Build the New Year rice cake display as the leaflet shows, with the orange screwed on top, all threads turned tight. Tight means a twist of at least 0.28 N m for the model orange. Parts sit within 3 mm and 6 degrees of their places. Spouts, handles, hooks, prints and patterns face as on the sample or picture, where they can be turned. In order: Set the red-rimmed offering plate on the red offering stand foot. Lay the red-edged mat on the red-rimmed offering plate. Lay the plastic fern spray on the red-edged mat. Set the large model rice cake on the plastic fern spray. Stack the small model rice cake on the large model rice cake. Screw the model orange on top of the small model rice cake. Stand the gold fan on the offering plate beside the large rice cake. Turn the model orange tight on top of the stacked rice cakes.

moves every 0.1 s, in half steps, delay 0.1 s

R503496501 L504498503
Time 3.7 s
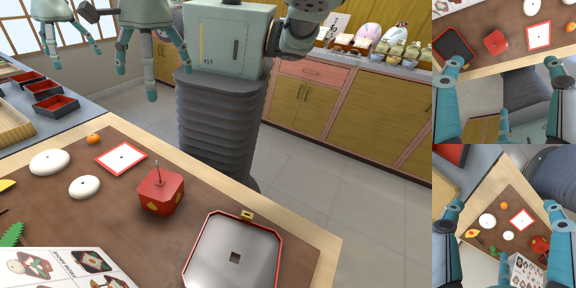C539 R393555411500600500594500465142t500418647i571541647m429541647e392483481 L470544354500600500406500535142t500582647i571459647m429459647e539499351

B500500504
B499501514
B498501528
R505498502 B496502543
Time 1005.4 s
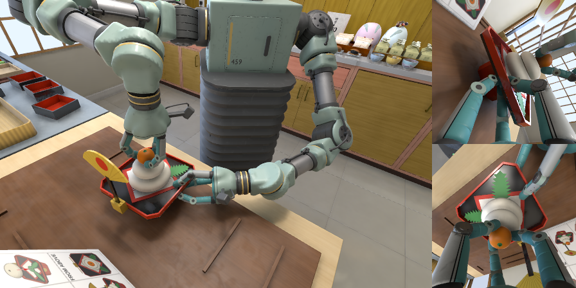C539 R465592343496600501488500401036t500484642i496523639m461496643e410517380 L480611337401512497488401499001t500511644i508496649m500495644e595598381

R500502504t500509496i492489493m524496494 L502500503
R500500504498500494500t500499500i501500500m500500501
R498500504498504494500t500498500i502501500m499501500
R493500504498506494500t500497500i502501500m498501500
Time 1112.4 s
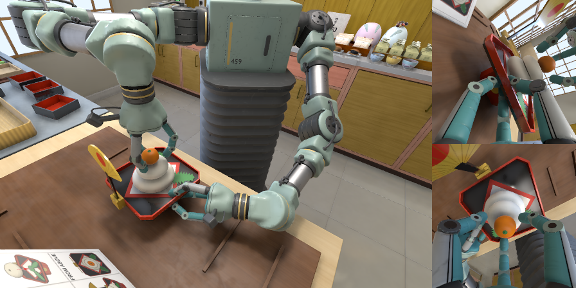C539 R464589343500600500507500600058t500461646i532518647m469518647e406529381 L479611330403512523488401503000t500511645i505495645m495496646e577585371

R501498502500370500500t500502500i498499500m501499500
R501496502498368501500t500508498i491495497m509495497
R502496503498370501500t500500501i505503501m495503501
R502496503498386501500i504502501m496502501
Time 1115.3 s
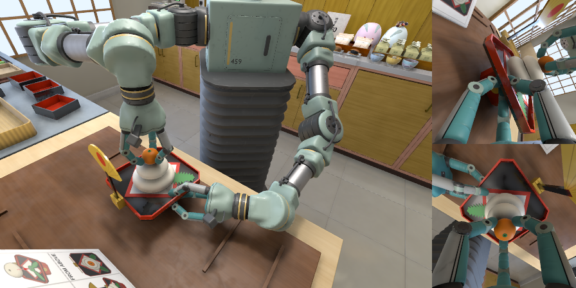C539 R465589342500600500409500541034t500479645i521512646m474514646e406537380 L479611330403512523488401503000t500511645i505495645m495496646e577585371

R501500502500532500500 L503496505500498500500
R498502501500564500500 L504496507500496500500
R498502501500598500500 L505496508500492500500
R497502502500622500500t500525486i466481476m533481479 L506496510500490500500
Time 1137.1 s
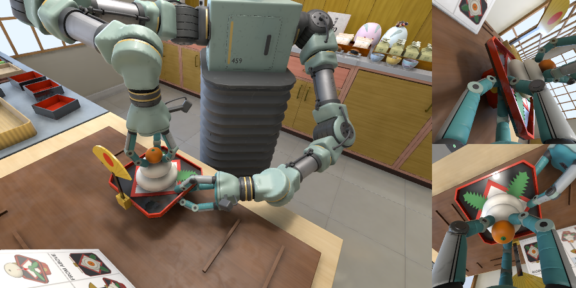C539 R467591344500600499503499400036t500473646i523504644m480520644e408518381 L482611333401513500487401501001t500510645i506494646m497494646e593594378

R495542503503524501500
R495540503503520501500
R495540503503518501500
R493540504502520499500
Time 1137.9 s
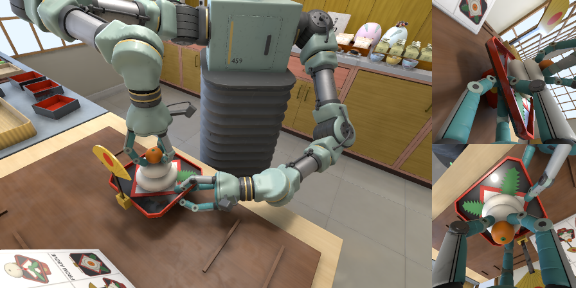C539 R467591344500600499478499403036t500473646i522501643m483523643e409517381 L482611333401512500488401501001t500510645i507494646m497494646e593594378

R495540503502548499500 Li466522466
R494540502503548501500
R492540503503540501500
R492540503503532501500
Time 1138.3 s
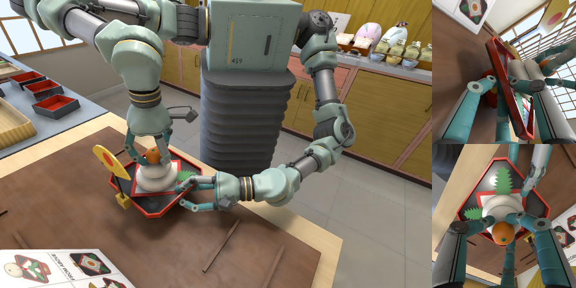C539 R467592344500600499455499411036t500473646i521499642m485525642e409515381 L482611333401513500487401501001t500510645i507494646m497494646e593594378

R491540504502524499500
R491538504502520499500
R492538505500518500500
R492538503501520502500
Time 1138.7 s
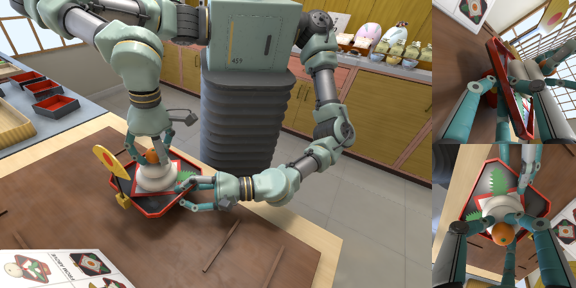C539 R467592344500600499445499417035t500473646i521497642m486526642e409515381 L482611333401512500488401501001t500510645i507494646m497494646e593594378

R492538503501528502500
R492538503503536501500m496484502
R491538504503544501500
R491538504503546501500
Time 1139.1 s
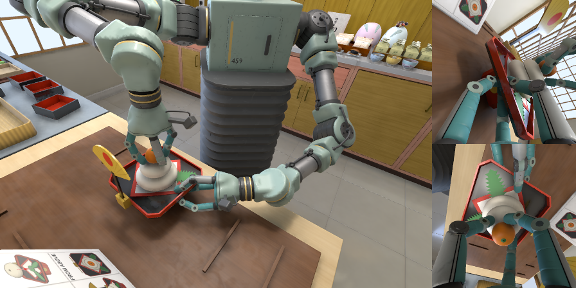C539 R467592344500600499434499425035t500473646i520496641m488526641e410514381 L482611333401512500488401501001t500510645i507494646m497494646e593594378

R491538504501540502500
R491538504501532502500
R491536504501524502500
R491536504501520502500
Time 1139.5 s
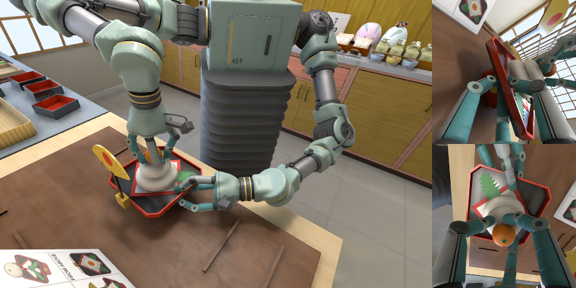C539 R467592344500600499421500439035t500473646i519495641m490528641e410513381 L482611333401512500488401501001t500510645i507494646m498494646e593594378

R491536504501520502500
R489536505501518502500
hold
R490536506501510502500
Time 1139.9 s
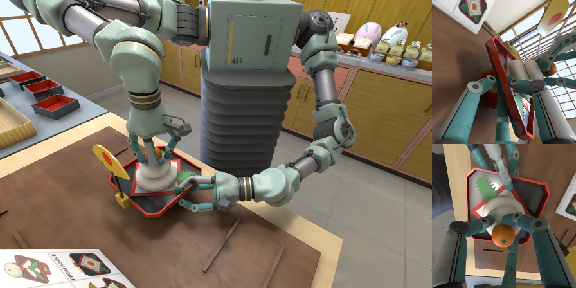C539 R467592343500600499416500446034t500473646i518495641m490528640e410512381 L481611333401512500488401501001t500510645i507494646m497494646e593594378

hold
hold
hold
R492528505501502502500t500508498i498511503m493485504
R492518505501500502500t500502499i503513505m489487505
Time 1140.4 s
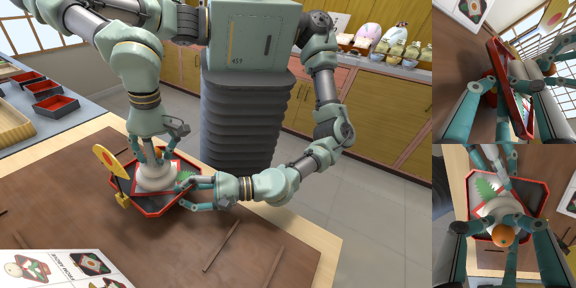C539 R467592343500600499415500448034t500473647i518496641m490528640e410512381 L481611333401512500488401501001t500510645i507494646m497494646e593594378

R490510506501498502500t500490500i514519506m480493506
R493502507501496502500t500483500i522524506m473497506
R495496510503496501500t500483500i524525505m470500506
R500488512502494499500t500489500i516517501m469502505 Lt500474482
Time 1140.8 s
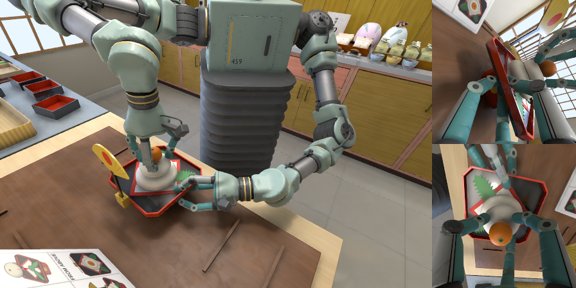C539 R465592343499600499416499446054t500460647i531513646m480524643e410512381 L481611333401512500488401500001t500510645i507494646m497494646e593594378

R503484508500494500500t500496500i505507500m483500501
R504482507500492500500m496499500
R503486505500492500500m502498500
R502486503500492500500
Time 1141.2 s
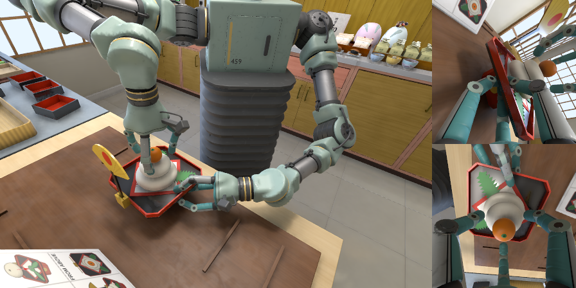C539 R465590345500600500418500443079t500454647i541523646m457524647e410511382 L481611333401513500487401501001t500510645i507494646m497494646e594594378

R502488503500494500500
R502488503
Rm501500500
hold
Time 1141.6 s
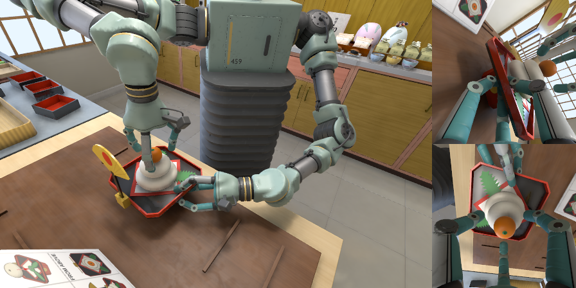C539 R466589345500600500420500441077t500454647i540523646m459523647e409511382 L481611333401513500487401501001t500510645i507494646m497494646e594594378

hold
hold
R502500499498478501500t500505500i496498500m504498500
R503500498497452499500
R503502498497414499500t500505500i496498500m504498500
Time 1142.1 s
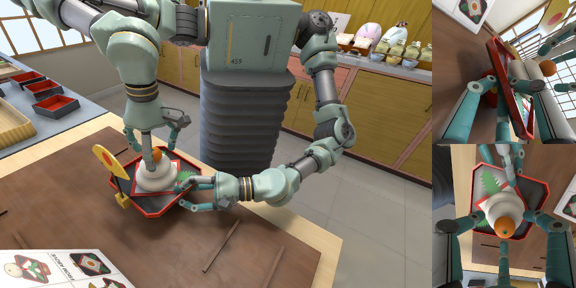C539 R466589344500600500423500437073t500456647i539522647m461522647e410510382 L481611333401513500487401501001t500510645i507494646m498494646e594594378

R503502501500386500500t500505500i496497500m504498500
R503502501499368503500t500505500i496497500m504497500
R501502502499360503500t500505500i496497500m504497500
R501502502498358501500t500505500i496498500m505497500
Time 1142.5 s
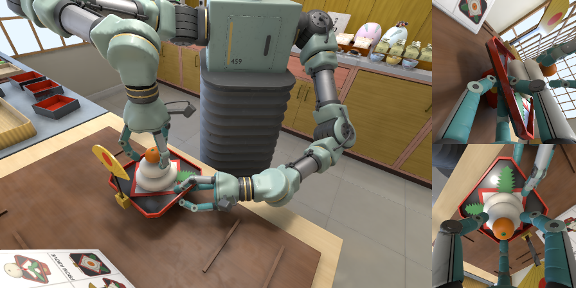C539 R466589344500600499473499404062t500462647i534519647m466520647e408515382 L481611333401513500487401501001t500510645i507494646m498494646e594594378

R502504503500360500500t500505500i495498500m505498500
R502504503501378502500t500505500i495498500m505498500
R501504502501404502500t500505500i496498500m505498500
R501502502499440503500t500505500i496497500m504497500
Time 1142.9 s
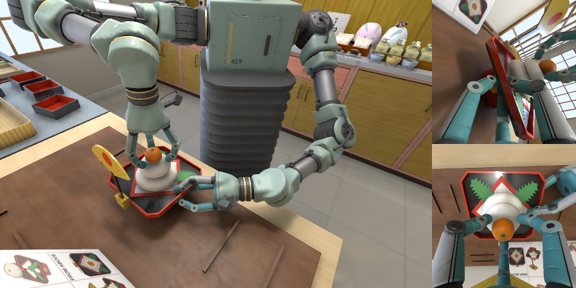C539 R466590344500600500546500411050t500468647i529517647m471517647e407520382 L481611333401513500487401501001t500510645i507494646m498494646e594594378

R501502502t500505500i496497500m504497500
Rt500505500i496497500m504497500
R502500503500498500500t500503500i496498500m505497500
Rt500499500i496498500m505497500
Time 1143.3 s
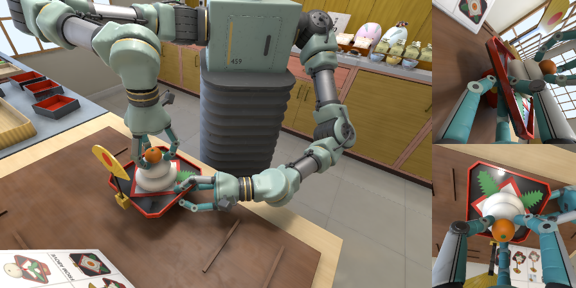C539 R466591344499600499562500422039t500473647i525514647m476514647e407522381 L481611333401513500487401501001t500510645i507494646m498494646e594594378

R504500502i496498500m501500500
Rt500502499i499500500m502499499
Rt500507498i495497498m507497497
Rt500509497i493496497m509495496
hold
Rt500509497i493496497m509495497
R501500502t500509497i492496497m509495497
Rt500510496i491495496m510494496
Rt500511496i490494496m511493496
Rm512493495
Ri491495496m510493496
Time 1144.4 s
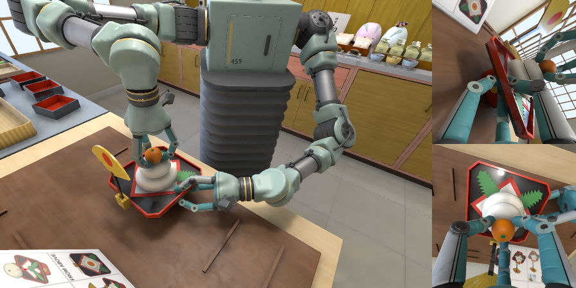C539 R466591344500600499562500421034t500474647i521512646m478513646e407522381 L482611333401512500488401501001t500510645i507495646m498494646e594594378

R502504503t500511496i490494496m511493496
R499508503
R498514504
R498520504
R498526504m512493495
R499530503
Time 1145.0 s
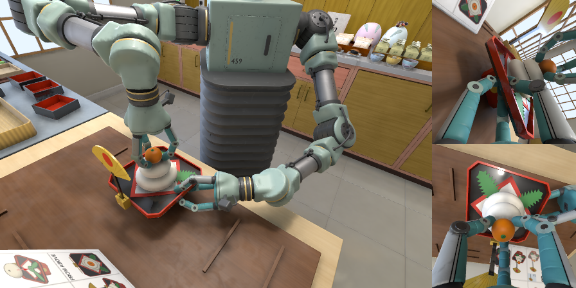C539 R466591344500600499562499422034t500474646i521512645m479513646e407522381 L482611333401513500487401501001t500510645i507494646m498494646e593594378

R499534503
R498536504
R498538504
Rt500511497i490495497m511494496
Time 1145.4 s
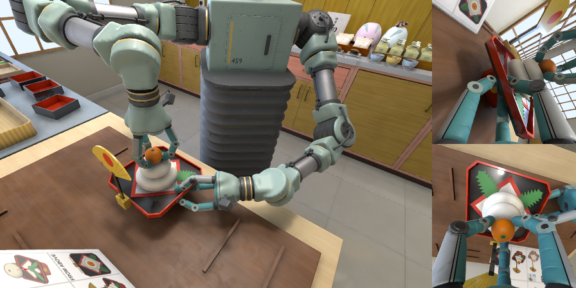C539 R466591344500600499562499422034t500474646i521511645m479513645e407523381 L482611333401513500487401501001t500510645i507494646m498494646e593594378

Rt500510498i491496498m510494497
Rt500507499i494497499m507496499
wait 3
Rm506496499
hold
Ri495498500
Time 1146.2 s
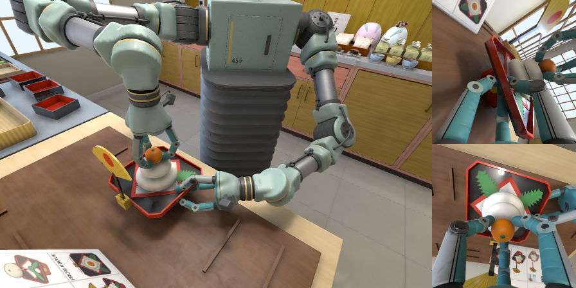C539 R466591344499600499562500422035t500473646i521511645m479512645e407523381 L482611333401512500488401501001t500510644i507494646m498494646e593594378

hold
hold
hold
hold
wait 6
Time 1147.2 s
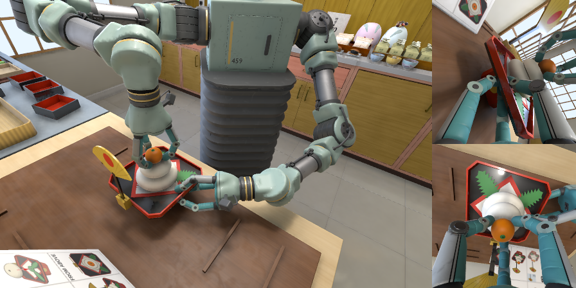C539 R466591344499600499562500422035t500473646i521511645m479513645e407523381 L482611333401512500488401501001t500510644i507494646m498494646e593594378

R496528505502500499500t500505499i497499500m504498500
R496520505502498499500t500496500i505504502m495503501
R496512505502496499500t500485500i515510502m485508501
R496504505502494499500t500482500i518512502m482510502
R499496506500494500500t500483500i520513503m482511502
R500484504497494499500t500493500m491505500
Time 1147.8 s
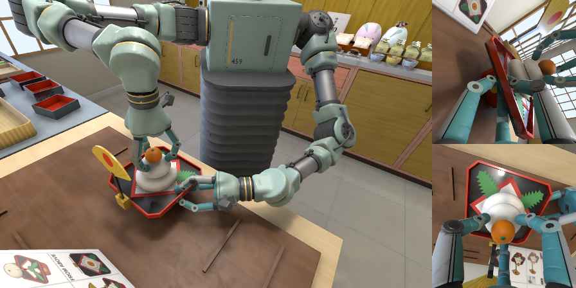C539 R466592344500600500563500423059t500460646i531518646m468518646e407523381 L482611333401512500488401500001t500510644i507494646m498494646e593594378

R505482504497492499500i504502500m497502500
R504486502500492500500t500501500i500499500
R504488502500492500500i498499500
R503488501500492500500
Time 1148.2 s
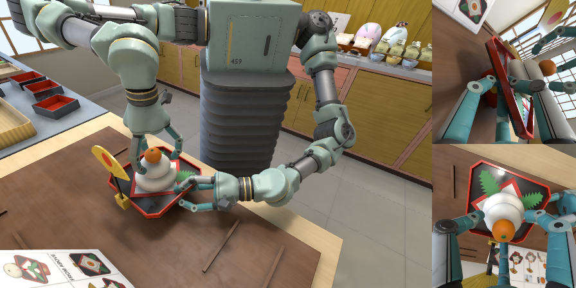C539 R466591344500600499567499425078t500453646i541524647m459523647e406523382 L481611333401513500487401501001t500510644i507494646m498494646e594594378

R501488502
R501488502
hold
hold
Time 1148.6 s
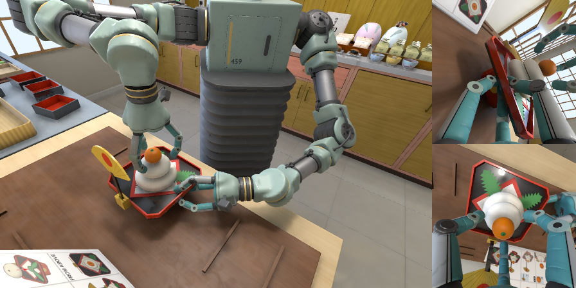C539 R466589344500600499569499428077t500454646i540524647m460523647e406522382 L481611333401512500488401501001t500510644i507494646m498494646e594594378

hold
hold
R502500503501500502500t500505500i496497500m504498500
hold
R501502502t500505500i496497500m504498500
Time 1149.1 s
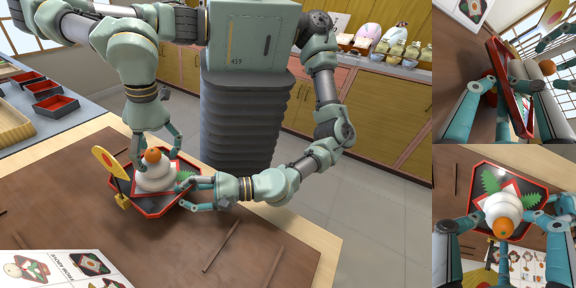C539 R466589344500600500569500428073t500456646i538522647m461522647e406522382 L481611333401513500487401501001t500510644i507494646m498494646e594594378

R501502502t500505500i495497500m504497500
R501504502t500505500i495497500m504497500
Rt500505500i495497500m504497500
R502504503t500505500i495497500m505498500
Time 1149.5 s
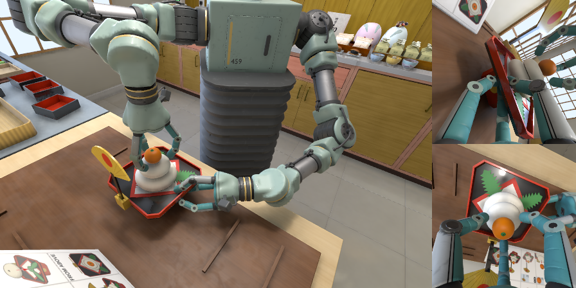C539 R466590344500600500569500428061t500462646i533519647m466519647e407522381 L481611333401512500488401501001t500510644i507494646m498494646e594594378

Rt500505500i495497500m505498500
R503504501t500505500i495497500m505498500
R503504501t500505500i495497500m505497500
Rt500505500i495497500m504497500
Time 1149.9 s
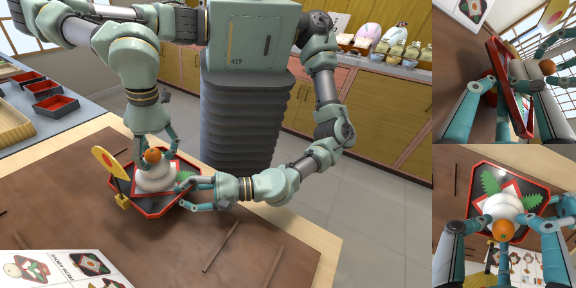C539 R466591344500600500569500428048t500469646i527516647m471517647e407522381 L481611333401512500488401501001t500510644i507494646m498494646e594594378

Rt500505500i495497500m504497500
Rt500505500i495497500m505497500
Rt500505500i499500500
Rt500503499i495497498m504498499
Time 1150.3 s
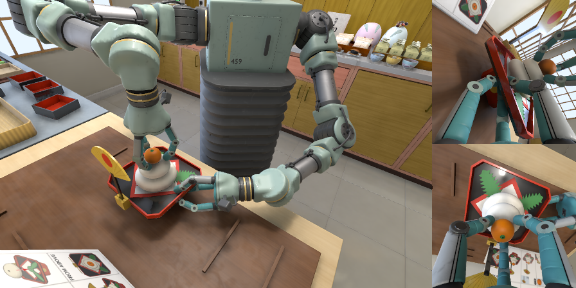C539 R466591344500600500569500428039t500473647i523513647m475514647e407523381 L481611333401512500488401501001t500510644i507494646m498494646e594594378

R501500502t500505498i492495497m507496497
Ri492495497
Rt500507498i492495497m508496497
Rt500508497i492496497m508496497
Rt500509497i491495497m509495497
Ri490495496
Rt500510496i489494496m510494496
Rt500511495i488493495m511493495
Ri487493495m512492495
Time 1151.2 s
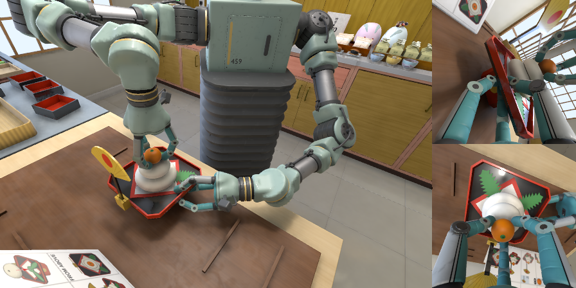C539 R466591344500600500569500428034t500474647i520512646m477513646e407523381 L481611333401512500488401501001t500510644i507494646m498494646e594594378

R500502504t500513495i486492494m513492494
R499508503m514491494
R498512504t500514494i485491493m515491493
R498516504
R498518504
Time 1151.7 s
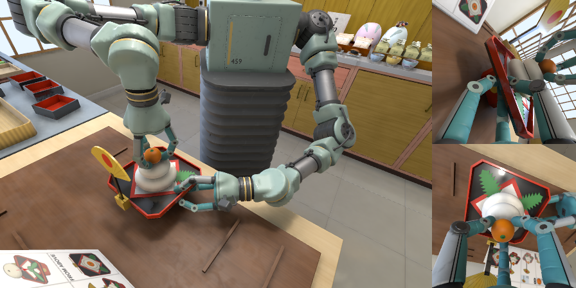C539 R466591344500600499569499428034t500474646i520511646m478513646e407523381 L481611333401513500487401501001t500510644i507494647m498494646e594594378

hold
hold
hold
R499522503t500519492i478487488m522487489
R499524503i477487487m523487488
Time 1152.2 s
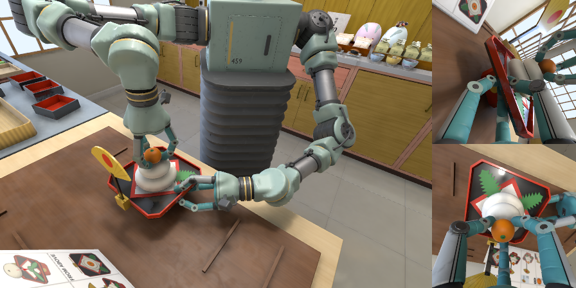C539 R466591344500600499569499428034t500474646i520511645m478513645e406523382 L482611333401512500488401501001t500510644i507494647m498494646e593594378

R499528503t500521491i476487487m524486488
R498530504i475486486m524486487
R498532504t500522490i474486485m525485486
R498534504t500523489i473485484m526485485
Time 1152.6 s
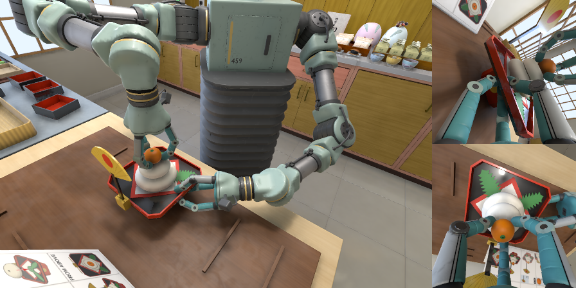C539 R466591344500600499569499428033t500474646i520511645m478513645e407523381 L482611333401513500487401501001t500510644i507494647m498494646e593594378

R498536504t500524489m527484484
R498538504i472484483m528484484
Rt500525488i471484482m529483483
hold
Rt500527487i470483481m530482481
Ri469483480m531482481
Rt500528486i468482479m532482479
hold
Rt500530485i467481477m533481478
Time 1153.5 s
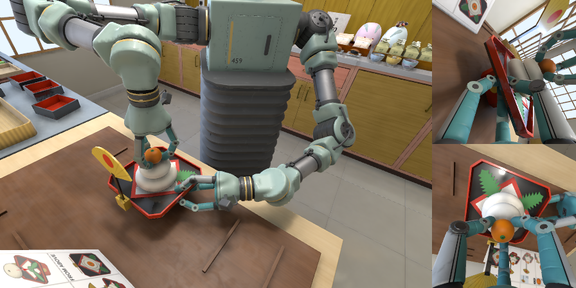C539 R466591344500600499569500428033t500475645i520511644m478512645e407523381 L482611333401512500488401501001t500510644i508494647m498494646e593594378

R496540505t500530484i466481476m534480477
R496540505503504501500t500531484i465481475m535480476
R496540505503512501500t500532483i464480474m536479475
R496540505502522499500
R496540505502534499500t500533482i463480473m537478473
R496540505502542499500t500534481i461480471m536478472
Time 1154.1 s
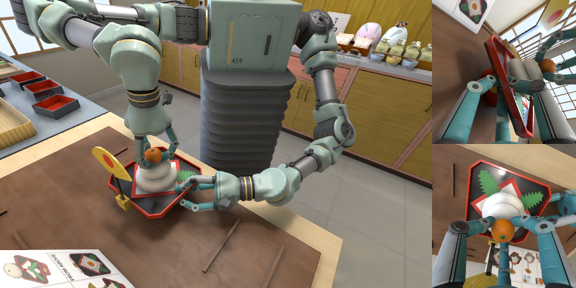C539 R466591344499600499566500425032t500475645i521510644m480513644e407523381 L482611333401512500488401501001t500510644i508494647m498494646e593594378

R498540504502546499500i460480470m536477471
R499540506502544499500
R499540506501536502500 Li465522465
R499540506501528502500
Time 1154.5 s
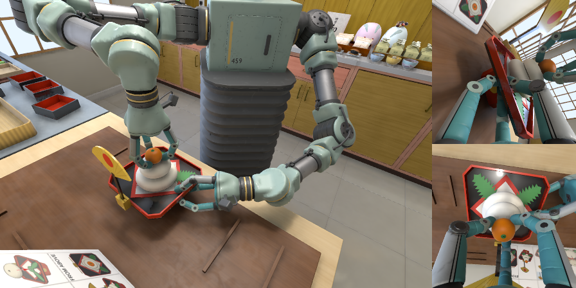C539 R466591343500600499549499413032t500475645i523507644m484516644e407522381 L482611333401513500487401501001t500510644i508494647m498494646e593594378

R499540506501522502500
R500540504501520502500
R500540504501520502500
R500540504501520502500
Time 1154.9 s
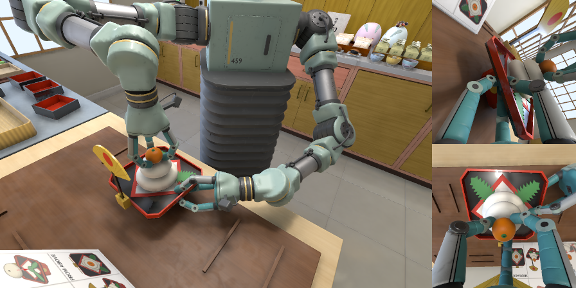C539 R466591344500600500539500408032t500475645i525505644m486517643e407522381 L482611333401513500487401501001t500510644i508494647m498494646e593594378

R500540504499520503500
R499540503499520503500
R499540503499520503500
R499540503499520503500
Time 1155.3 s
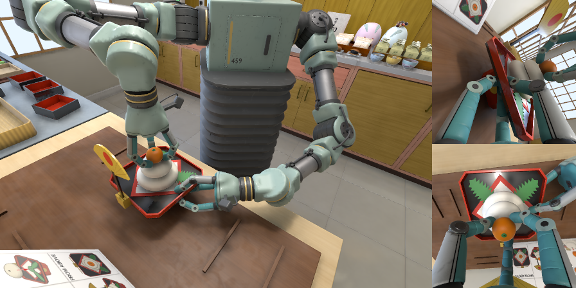C539 R466591344501600501531500405032t500476645i526504643m488518643e407521381 L482611333401513500487401501001t500510644i508494647m498494646e593594378

R499540503498520504500m528473474
R499540503498520504500
R499540503498522504500
R499540503498522504500
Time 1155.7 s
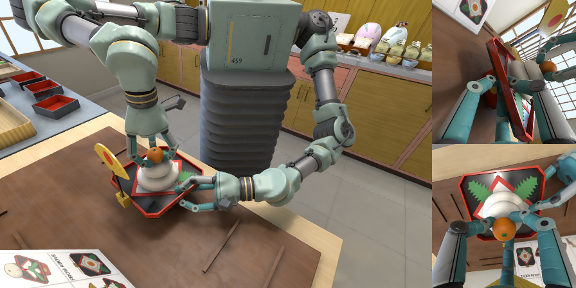C539 R466591344501600501524501403032t500476645i527503643m490519643e407521381 L482611333401513500487401501001t500510644i508494647m499494646e593594378

R498540501497522502500
R498538501497520502500 Lm530523466
R500538500497520502500
R500538500496520505500
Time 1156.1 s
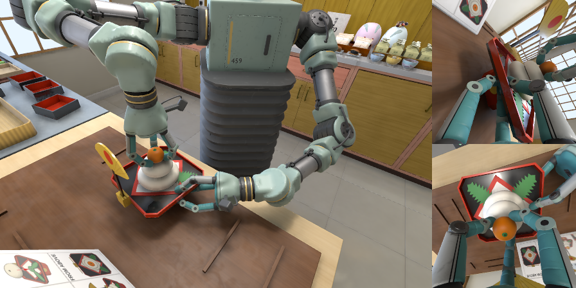C539 R466591344501600502515501401033t500476644i528501643m492519642e407521381 L482611333401513500487401501001t500509644i508494647m499494646e593594378

R500538500496522505500
R500500500500500500500 L500500500
hold
hold
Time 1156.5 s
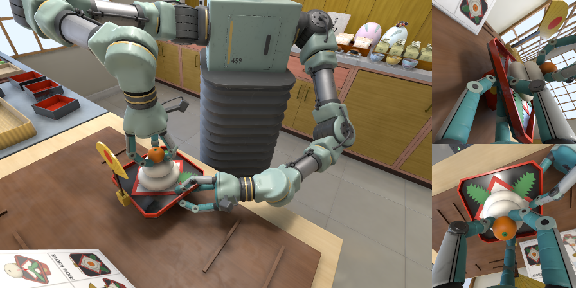C539 R466591344502600503509503400033t500476644i529500643m494519642e408520381 L482611333401513500487401501001t500509644i508494647m499494646e593594378

R501500502
hold
hold
R502496503500500500500
